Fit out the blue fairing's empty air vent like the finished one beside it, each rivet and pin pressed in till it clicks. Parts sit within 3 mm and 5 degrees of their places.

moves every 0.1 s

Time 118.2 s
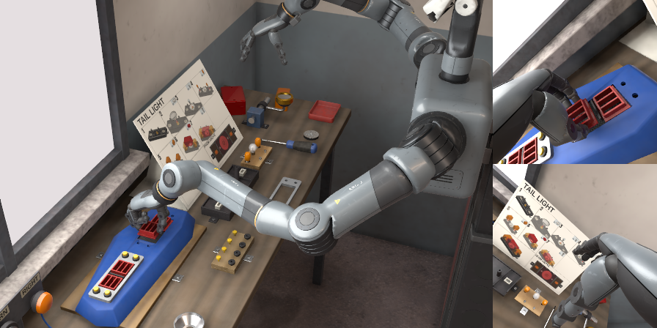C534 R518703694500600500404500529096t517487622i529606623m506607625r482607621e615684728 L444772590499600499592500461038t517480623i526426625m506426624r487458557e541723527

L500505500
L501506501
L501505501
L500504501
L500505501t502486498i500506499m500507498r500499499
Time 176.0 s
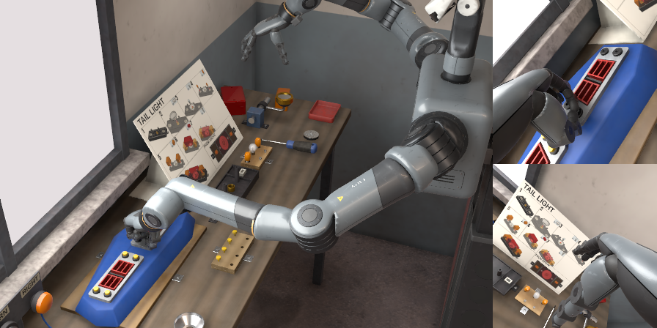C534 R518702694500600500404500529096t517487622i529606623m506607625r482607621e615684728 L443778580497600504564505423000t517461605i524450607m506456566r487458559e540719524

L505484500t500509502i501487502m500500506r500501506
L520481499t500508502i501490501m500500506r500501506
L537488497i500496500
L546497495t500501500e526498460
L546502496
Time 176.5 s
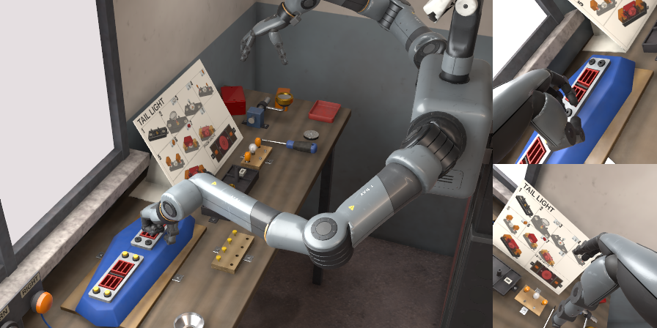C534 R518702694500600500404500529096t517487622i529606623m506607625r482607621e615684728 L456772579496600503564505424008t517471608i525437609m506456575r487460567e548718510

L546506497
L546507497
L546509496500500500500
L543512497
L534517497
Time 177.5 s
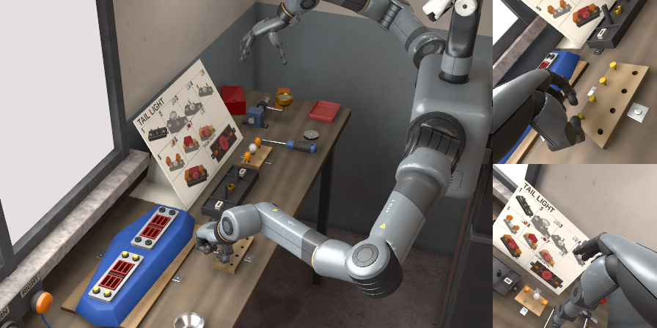C534 R518703694500600500404500529096t517487622i529606623m506607625r482607621e615684728 L487785576496600504565505424008t517471607i525437609m506456575r487460567e567720493

L500504500
hold
L500500500
hold
hold
L501500499
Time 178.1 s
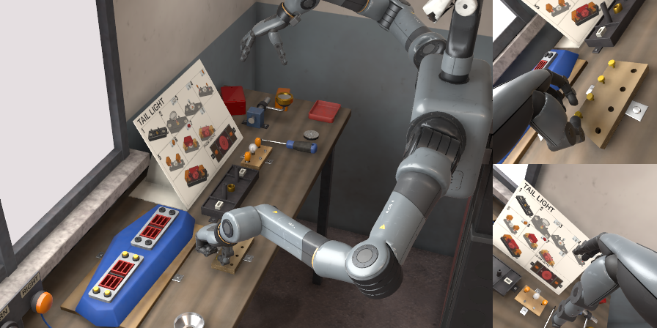C534 R518703694500600500404500529096t517487622i529606623m506607625r482607621e615684728 L487786576496600504565505424008t517471607i525437609m506456575r487460567e567720494

L501501498
L501501499
hold
hold
Lt500495500i500505500
hold
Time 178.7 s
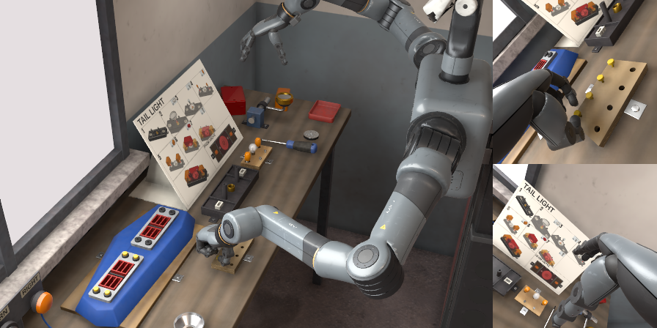C534 R518703694500600500404500529096t517487622i529606623m506607625r482607621e615684728 L487786576496600504565505424004t517468607i525439609m506456575r487460567e567720493

Li499505500
Lt500498500i499505500
Lt500498500i500505500
Lt500498500i500505500
Lt501500499i500502499r500500499
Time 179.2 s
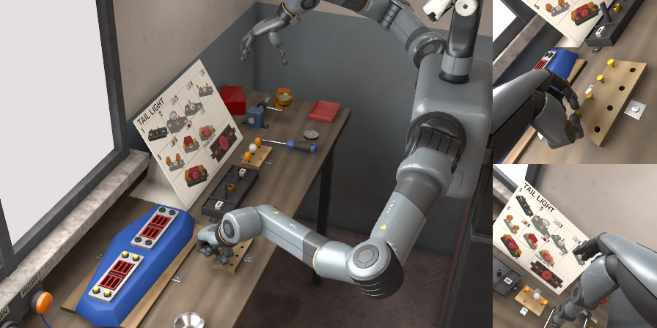C534 R518703694500600500404500529096t517487622i529606623m506607625r482607621e615684728 L487786576496600504565505424000t517466608i525444610m506456575r487460567e567720493

Lt501497498i500503497m500500497r500500497
L500498500t501496497
L500492500t501494498i500505498m500500497r500500497
L499484500m500500497r500500497
L497478500m500500497r500500497
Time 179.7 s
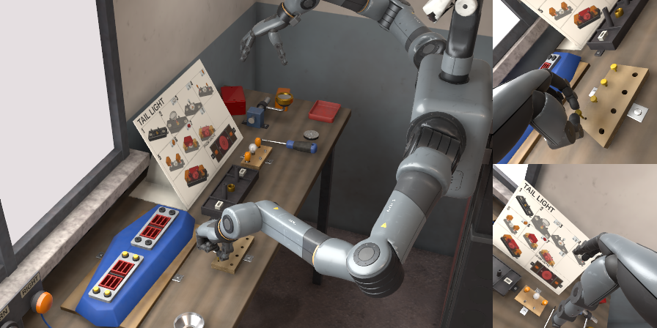C534 R518703694500600500404500529096t517487622i529606623m506607625r482607621e615684728 L487782575496600504565505424000t517466608i525444610m506456570r487460562e567719493

L487475502i500505497m500500497r500500497
L470474503
L458477504m500500497r500499497
L454481504
L453486505m500500497r500499498
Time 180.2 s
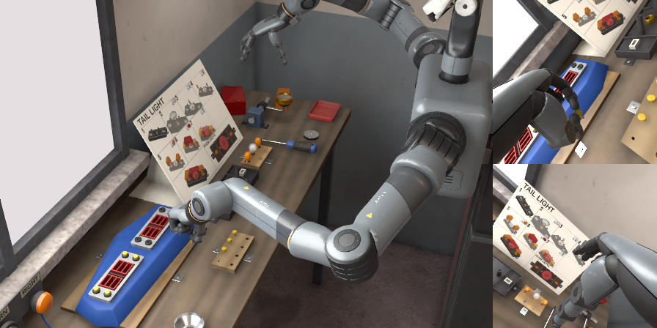C534 R518703694500600500404500529096t517487622i529606623m506607625r482607621e615684728 L468770577497600504564505424000t517466608i525445610m506456566r487459558e556716499

L453490504501500500500
L455495504
L458499503m500499498r500499499
L465501503
L473502502
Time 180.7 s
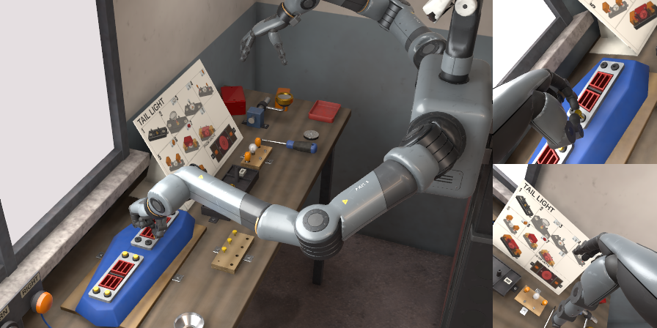C534 R518703694500600500404500529096t517487622i529606623m506607625r482607621e615684728 L445768580497600504564505423000t517466608i525445610m506455563r487458557e541716519

L484502501
L494501500
hold
hold
hold
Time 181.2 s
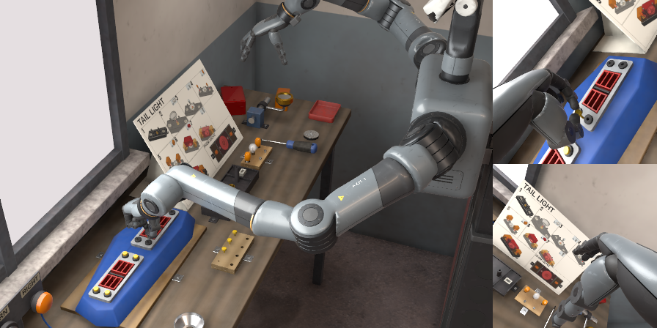C534 R518702693500600500404500529096t517487622i529606623m506607625r482607621e615684728 L443768580497600504564505423000t517466608i525445610m506455563r487458557e540716521

L499502500502500499500
L498504500506500497500
L498505499508500495500
L499504499505500496500
L500503500
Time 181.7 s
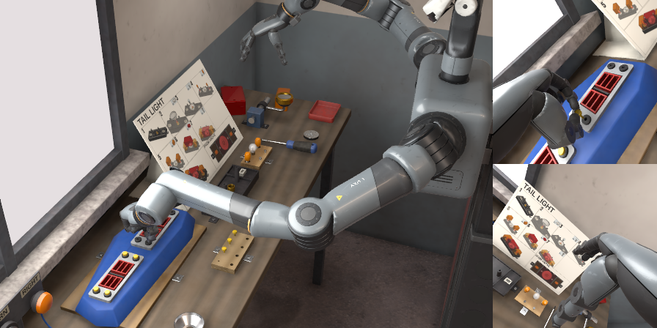C534 R518703693500600500404500529096t517487622i529606623m506607625r482607621e615684728 L443771580503599513564508424000t517466608i525445610m506455563r487458557e539717524

L500503500
L500503500
L500503500
L500504500
hold
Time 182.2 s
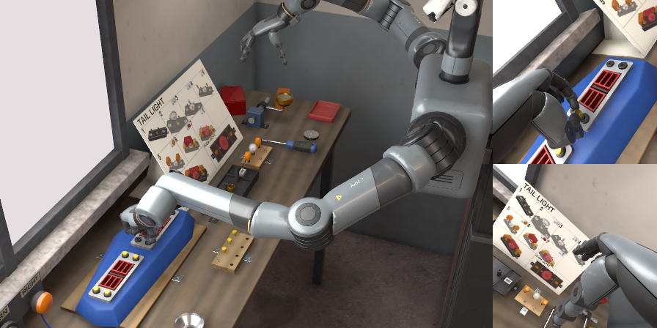C534 R518703694500600500404500529096t517487622i529606623m506607625r482607621e615684728 L443772580503599513564508424000t517466608i525445610m506455563r487458557e539718524

L500502500
L500502500
L500503500
hold
hold
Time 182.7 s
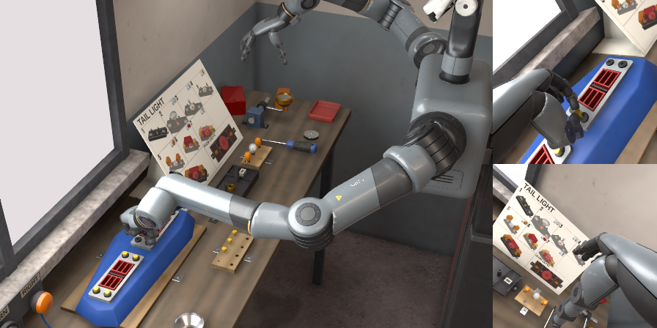C534 R518702694500600500404500529096t517487622i529606623m506607625r482607621e615684728 L442773580503599513564508424000t517466608i525445610m506455563r487458557e539718525

L501504500
L501506500t501492497i500508495m500500501
L500509500t501490495i499510493
L500511500
L500508500r500499500
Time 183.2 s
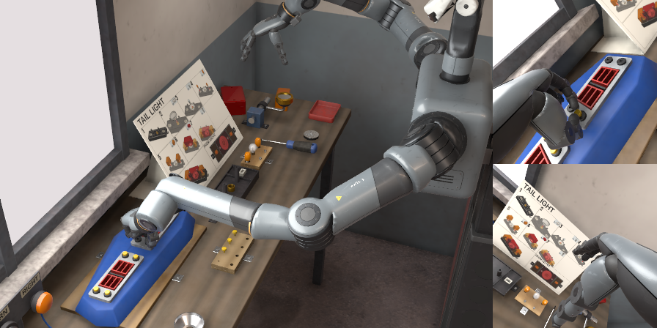C534 R518702694500600500404500529096t517487622i529606623m506607625r482607621e615684728 L443775580502599513564508424000t516466607i525445609m506455564r486458557e539719526

Li499510494
hold
hold
L500509499t503484492i499515490
L500513499t505478488i499520486
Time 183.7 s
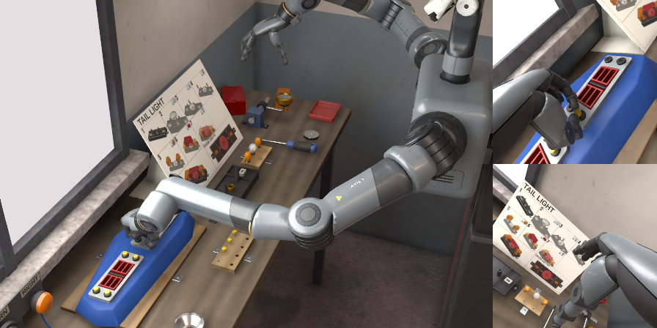C534 R518702694500600500404500529096t517487622i529606623m506607625r482607621e615684728 L443776580502599513564509424000t516466607i525445609m506455564r486457557e539719526

L500515499t505477488i499520485
L500517499
L499514499
hold
hold
hold
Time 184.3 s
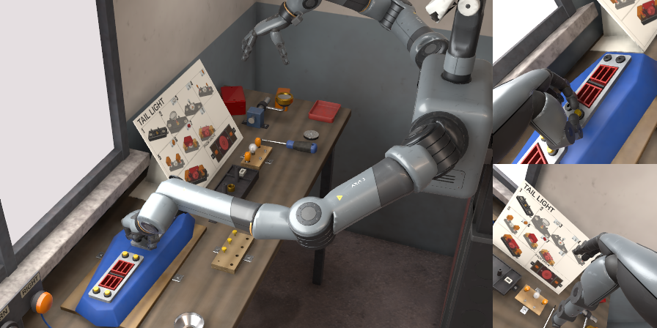C534 R519702694500600500404500529096t517487622i529606623m506607625r482607621e615684728 L443777580502599513564509424000t516466607i525445609m506455564r486457557e539719527

L499508499t502488495i499511494e500498498
L499502499t500500501i500501500
L499501499t500501500i500499500
Lt500502500i500498500
L500500499t500503499i500497500
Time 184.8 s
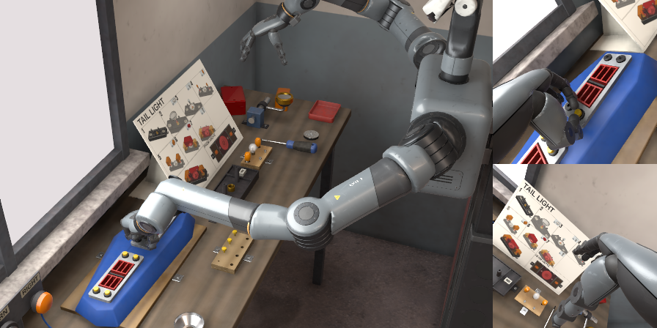C534 R518703694500600500404500529096t517487622i529606623m506607625r482607621e615684728 L442777580503599513564508424001t516467607i525444609m506455564r486457557e539718526

L501497500t500504500i500496500
L502491500t500504500i500494500m500501504r500502504
L505487500t501502500m500501507r500502506
L515489501t501500500i500497500m500501507r500502507
L528494502499500501500m500500506r500501505
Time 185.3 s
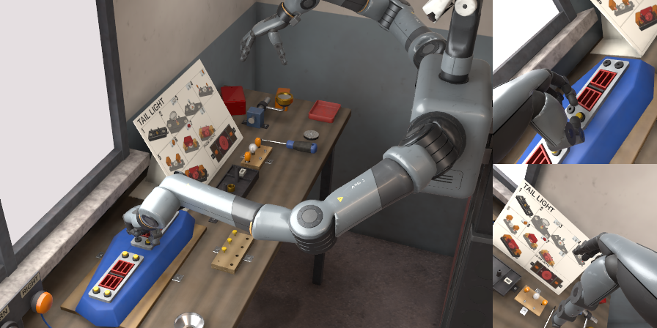C534 R518703694500600500404500529096t517487622i529606623m506607625r482607621e615684728 L446773580503599512564508424008t517471607i525437609m506456570r487459562e541718521

L541499503498500502500t500500501m500500504r500501504
L551502504497500502500
L555504506497500501500
L555506507497501501500m500500501
L554509507497501501500
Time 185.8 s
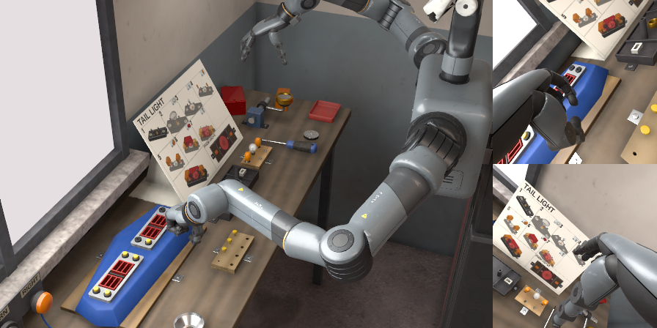C534 R518702693500600500404500528096t517487622i529606623m506607625r482607621e615684728 L472774582498600507565506424008t517471608i525437609m506456574r487460566e556719501

L551511506498501501500
L540515504498500501500
L527518503
L515519502
L506518501500501500500
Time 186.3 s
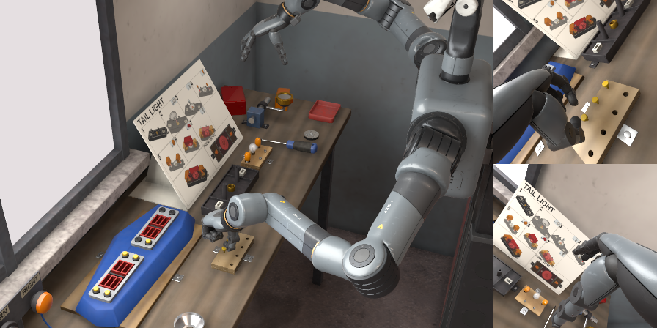C534 R518702693500600500404500529096t517487622i529606623m506607625r482607621e615684728 L491782584496600505565506424008t517471608i525437609m506456575r487460566e566722495

L501514500
L500510500
hold
L500501500
hold
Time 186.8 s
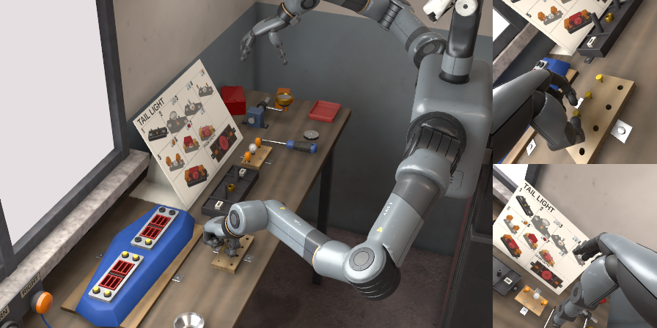C534 R518703694500600500404500529096t517487622i529606623m506607625r482607621e615684728 L491787584496600505564506423008t517471608i525437609m506456575r487460566e566724496

hold
Lt500495500i499505500
L499500499
Li499505500
Lt500498500i499505500
Lt500498500i499505500
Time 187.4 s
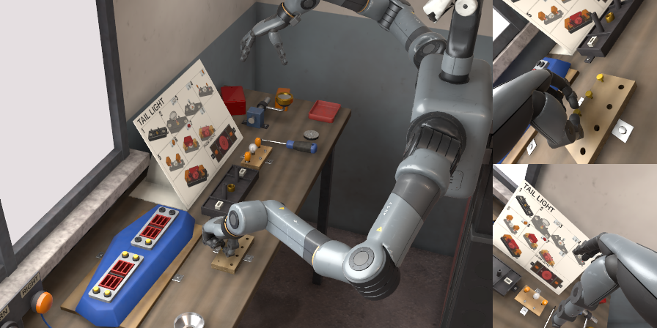C534 R518703694500600500404500529096t517487622i529606623m506607625r482607621e615684728 L491786584496600505564506423000t517466608i525444609m506456575r487460566e566724496

Lt500502500i500501500
Lt501499498i500501498m500500499
Lt501497498i500502498m500500497r500500497
L500497500
L500491501t501495499i500504499m500500497r500500497
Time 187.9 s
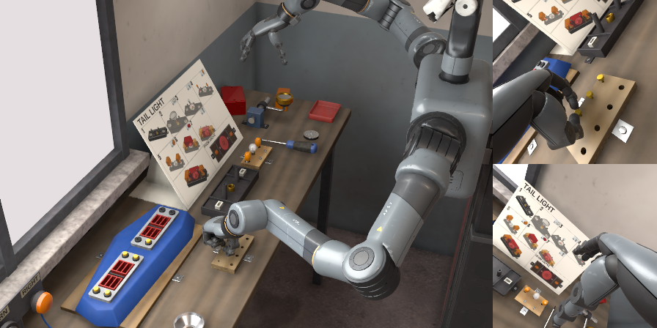C534 R518703694500600500404500529096t517487622i529606623m506607625r482607621e615684728 L491786584496600504564506424000t517466607i525444608m506456572r487460564e566723496

L499484501m500500497r500500497
L497478500i500505498m500500497r500500497
L486476500t501495498m500500497r500500497
L470477499m500500497r500500497
L458479499m500500497
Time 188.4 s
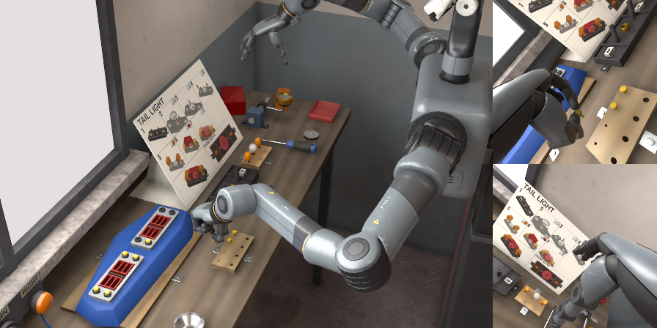C534 R518702693500600500404500529096t517487622i529606623m506607625r482607621e615684728 L482774583496600504564506423000t517466608i525445609m506456567r487460559e562719496

L454482499
L454485499m500500497r500499499
L454488498
L452491498
L452496498m500499499r500499499
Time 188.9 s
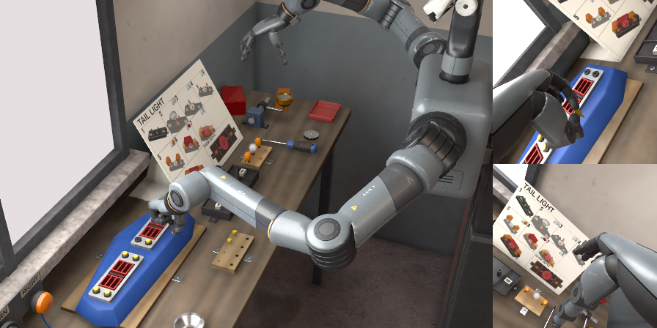C534 R518702693500600501404500529096t517487622i529606623m506607625r482607621e615684728 L456768583497600504564505423000t517466608i525445609m506456564r487459558e547717509

L454499498
L458501498500499501500
L465502499r500499499
L475502499
L484502499
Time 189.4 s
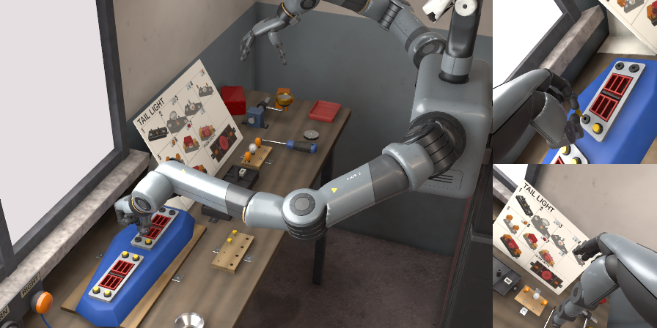C534 R518703694500600500404500529096t517487622i529606623m506607625r482607621e615684728 L437768583497600504564505423000t517466608i525445609m506455563r486457556e536715528

hold
hold
hold
hold
hold
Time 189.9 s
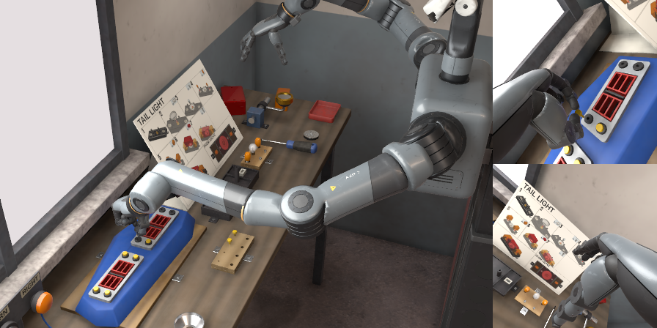C534 R518703694500600500404500529096t517487622i529606623m506607625r482607621e615684728 L436768582496600504564506423000t517466608i525445609m506455563r486457556e535714530

L499501500500500498500
L498503501501500495500
L498504502501500494500
L500504501500500496500
L500503500
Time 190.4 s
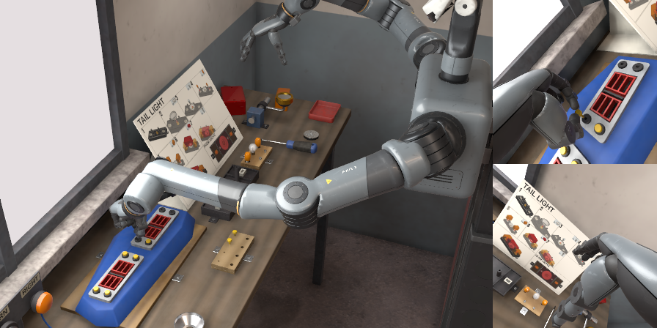C534 R518703694500600500404500529096t517487622i529606623m506607625r482607621e615684728 L436770583503600505564501423000t517466608i525445609m506455563r486457556e533713536

L501503500
L501503500
L500504499
L500504500
L500503500
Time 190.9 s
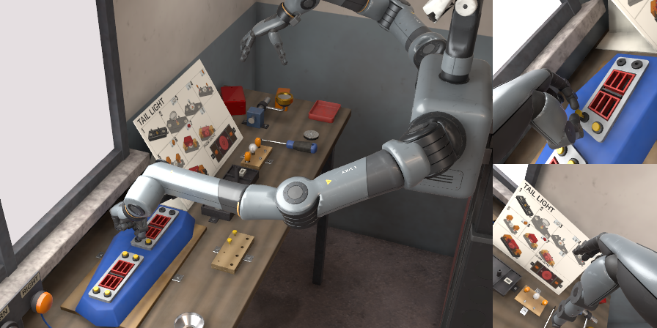C534 R518703694500600500404500529096t517487622i529606623m506607625r482607621e615684728 L436772583503600505564501423000t517466608i525445609m506455563r486457556e533713537

L500502500
L500502500
L500502500
hold
hold
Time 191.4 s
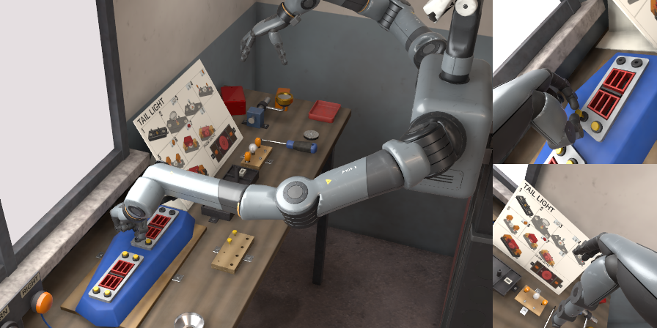C534 R518703694500600500404500529096t517487622i529606623m506607625r482607621e615684728 L436773583503600505564502423000t517466608i525445609m506455563r486457556e533714537

L500503500t500494497i499506496
L500506500t501491496i499509495m500500501r500500501
L500508500t501490495i499510494
L500510500
Lt502489495m500500499
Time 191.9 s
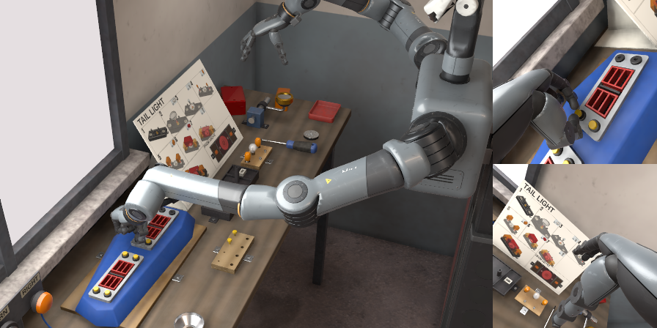C534 R518702694500600500404500529096t517487622i529606623m506607625r482607621e615684728 L436775583503600505564502423000t516466608i525445609m506455564r486457557e533714539

Lr500500499
hold
L500504500
hold
hold
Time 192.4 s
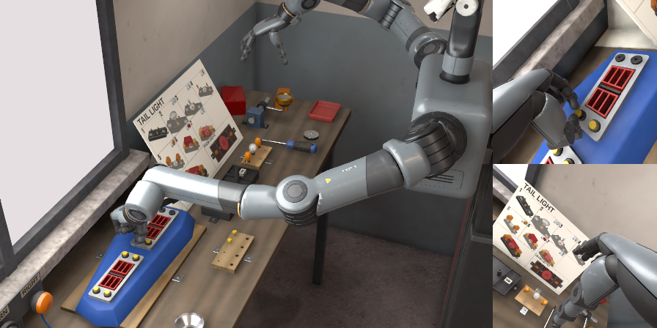C534 R518702694500600500404500529096t517487622i529606623m506607625r482607621e615684728 L436775583503600505564502423000t516466608i525445609m506455563r486457556e533714539

L500507500t503487494i499512493m500500501
L500511499t505480490i499518488r500500501
L500514500t505478488i498520486
L501517500t506477487
hold
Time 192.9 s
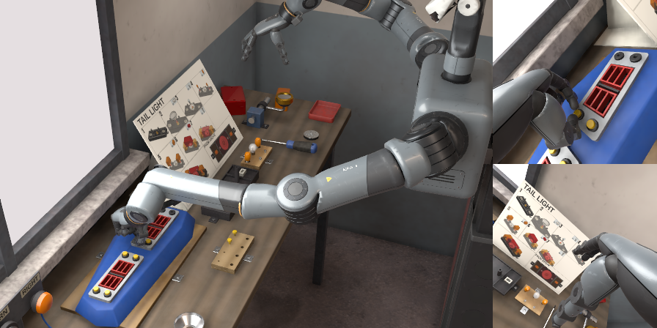C534 R519702694500600500404500529096t517487622i529606623m506607625r482607621e615684728 L436777583502600505564502423000t513466607i525445608m506455564r486457557e533714541

Lt507478487m500500499r500500499
L501512498
hold
hold
L501506498t506483491i499515490
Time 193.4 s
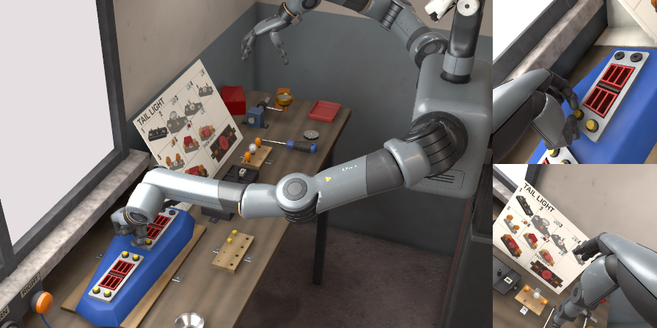C534 R518702694500600500404500529096t517487622i529606623m506607625r482607621e615684728 L435777583503600505564502423000t512465607i525446608m506455563r486457556e533714541

L501502498t502494497i499505497
L500501498t500501500i500499500
Lt500502500
L501499499t500503500i500498500
L501497499t500504500i500497500
